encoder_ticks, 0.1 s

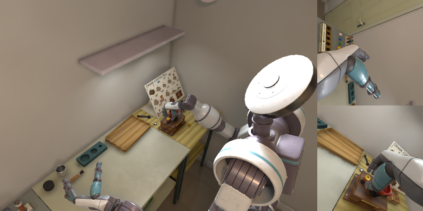R joints 30 24 -12 121 11 -87 20, 660 -240 951, 12 -8 -99, 99 0 12, 33, tips 21 31 153, 33 85 155, 9 85 155. L joints 15 20 48 134 49 -66 97, 541 542 1252, 88 -47 11, -47 -80 36, 119, tips 21 14 152, 30 -130 154, 6 -130 154. Torso joints 530. Base. Camera 38 754 2001, 46 -63 -63, -79 -62 4
2386,2324,1907,3423,2171,1057,2270,33,21,31,153,33,85,155,9,85,155,2222,2275,2594,3568,2607,1294,3153,119,21,14,152,30,-130,154,6,-130,154,530,0,0,2048

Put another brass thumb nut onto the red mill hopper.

2371,2311,1916,3471,2102,1024,2326,33,21,31,153,34,85,155,9,86,155,2222,2275,2595,3569,2607,1293,3153,119,21,13,152,30,-130,154,6,-130,154,530,0,0,2048
